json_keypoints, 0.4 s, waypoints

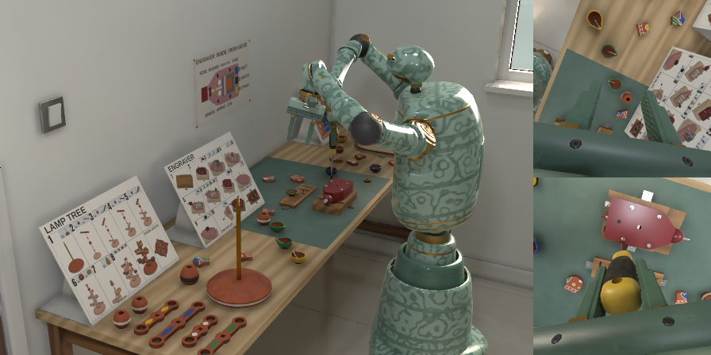R 391 -70 240, -5 -2 -100, -22 98 0, 31. L 455 332 375, 20 18 -96, 98 -1 21, 48. Base. Camera 117 2371 1079, 20 -91 -38, -98 -21 1
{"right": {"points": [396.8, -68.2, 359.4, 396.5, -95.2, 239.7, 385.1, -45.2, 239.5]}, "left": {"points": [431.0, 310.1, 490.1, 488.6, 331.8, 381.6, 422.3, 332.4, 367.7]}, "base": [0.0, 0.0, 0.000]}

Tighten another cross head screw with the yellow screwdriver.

{"right": {"points": [393.5, -64.5, 358.9, 399.9, -75.4, 239.1, 381.6, -66.6, 239.0]}, "left": {"points": [431.0, 310.0, 490.0, 488.5, 331.8, 381.5, 422.2, 332.4, 367.7]}}
